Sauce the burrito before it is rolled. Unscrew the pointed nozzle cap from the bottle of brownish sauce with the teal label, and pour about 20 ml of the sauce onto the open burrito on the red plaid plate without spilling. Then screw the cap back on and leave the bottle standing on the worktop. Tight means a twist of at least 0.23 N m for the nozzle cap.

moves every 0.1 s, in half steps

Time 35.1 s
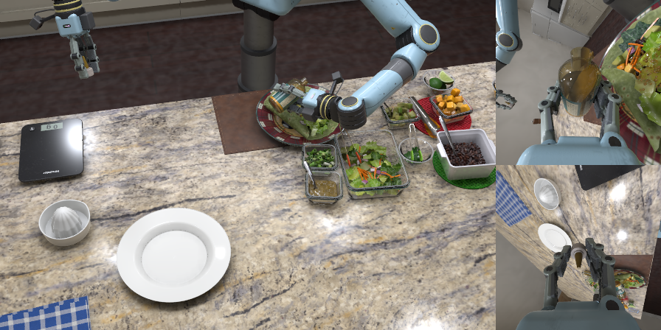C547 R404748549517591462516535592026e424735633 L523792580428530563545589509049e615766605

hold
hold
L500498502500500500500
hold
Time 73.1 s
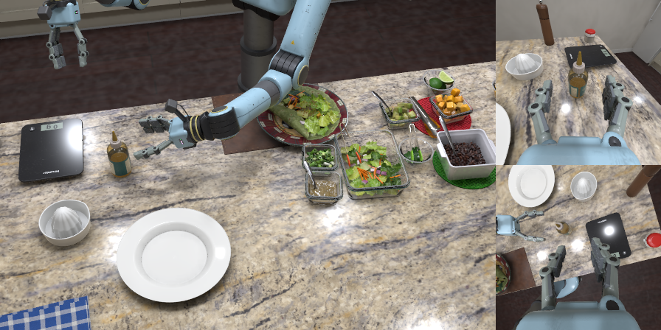C547 R393750559509587452401513507046e419749640 L432790534406535507508499600085e528784596

hold
hold
hold
hold
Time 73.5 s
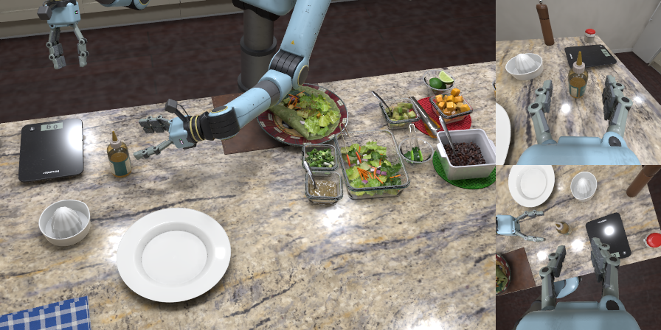C547 R393750559509587452401513507046e419749640 L432790534406535507508499600085e528784596

hold
hold
hold
hold
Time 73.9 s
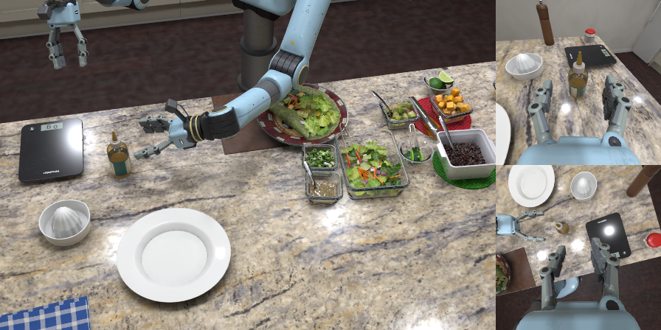C547 R393750559509587452401513507046e419749640 L432790534406535507508499600085e528784596

hold
hold
hold
hold
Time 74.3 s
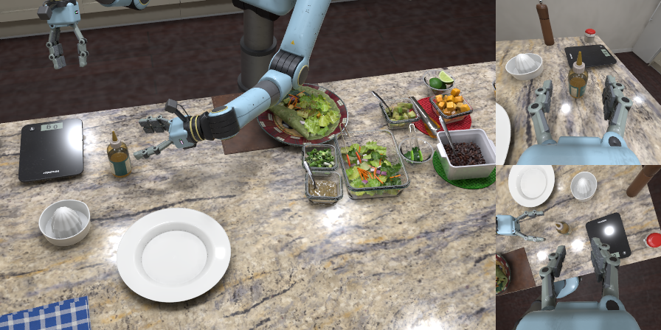C547 R393750559509587452401513507046e419749640 L432790534406535507508499600085e528784596

hold
hold
hold
hold
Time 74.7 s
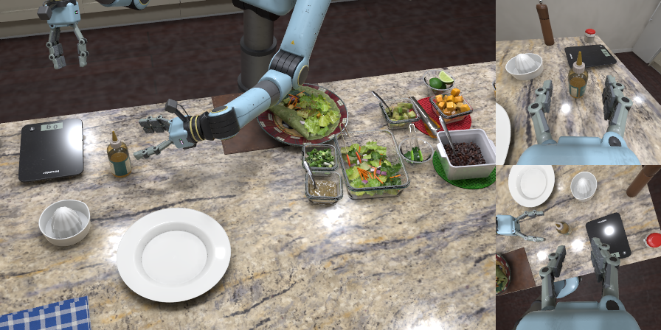C547 R393750559509587452401513507046e419749640 L432790534406535507508499600085e528784596

hold
hold
hold
hold
